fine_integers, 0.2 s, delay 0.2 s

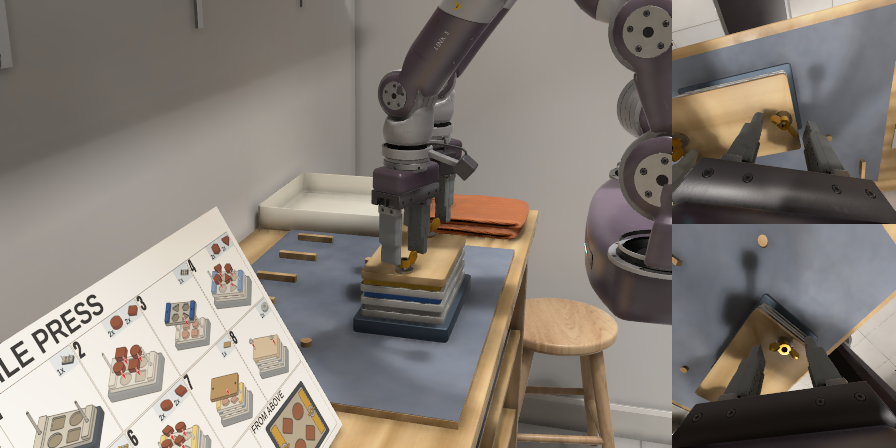R 398 -82 136, 1 0 -100, -64 -77 -1, 53. L 398 82 137, 1 1 -100, 39 92 1, 53. Base. Camera 151 1191 548, 29 -91 -31, -95 -30 -1
39838,-8152,13641,-29508,10725,-237,5320,39837,8192,13722,6298,30746,216,5338,0,0,0

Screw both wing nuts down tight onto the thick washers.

39817,-8185,13579,-30043,9107,-235,1420,39794,8202,13660,4485,30997,118,1438,10,-2,0
